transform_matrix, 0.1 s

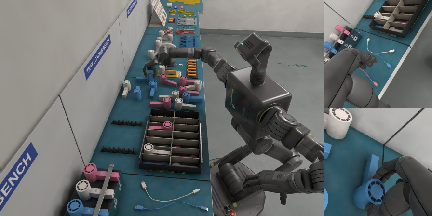R 384 -703 840, 0 0 -100, 79 -62 0, 46, tips 15 14 125, 24 75 126, 7 75 126, -10 40 66, -22 39 60. L 275 439 1031, 0 0 -100, -62 78 0, 96, tips 15 12 123, 21 -106 124, 4 -106 125, -13 -107 122, -28 -104 102. Base. Camera 727 725 1736, -23 -74 -64, -96 29 0
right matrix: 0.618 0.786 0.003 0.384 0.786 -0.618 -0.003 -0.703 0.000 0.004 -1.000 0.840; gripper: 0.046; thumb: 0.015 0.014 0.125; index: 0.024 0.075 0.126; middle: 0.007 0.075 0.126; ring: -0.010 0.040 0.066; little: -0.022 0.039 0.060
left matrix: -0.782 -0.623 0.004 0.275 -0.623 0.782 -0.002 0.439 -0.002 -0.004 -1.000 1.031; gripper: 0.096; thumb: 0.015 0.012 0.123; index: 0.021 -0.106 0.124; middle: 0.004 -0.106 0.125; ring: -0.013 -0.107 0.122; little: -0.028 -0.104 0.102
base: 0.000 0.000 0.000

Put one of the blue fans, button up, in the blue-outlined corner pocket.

right matrix: 0.618 0.786 0.003 0.383 0.786 -0.618 -0.003 -0.703 0.000 0.004 -1.000 0.842; gripper: 0.030; thumb: 0.016 0.029 0.123; index: 0.024 0.069 0.125; middle: 0.006 0.068 0.124; ring: -0.010 0.041 0.064; little: -0.021 0.040 0.058
